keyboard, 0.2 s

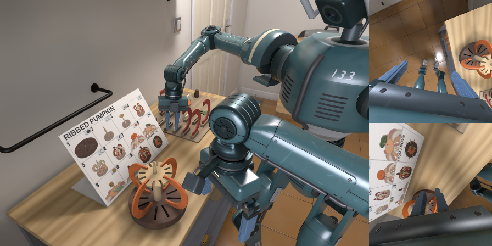R -55 525 791, -7 99 -14, 98 9 17, 24. L 72 393 298, 0 100 0, -49 0 87, 110. Base. Camera 719, 0 54 84, 100 1 0

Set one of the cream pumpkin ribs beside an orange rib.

R> d2 f1 w20 k1 e18 l2
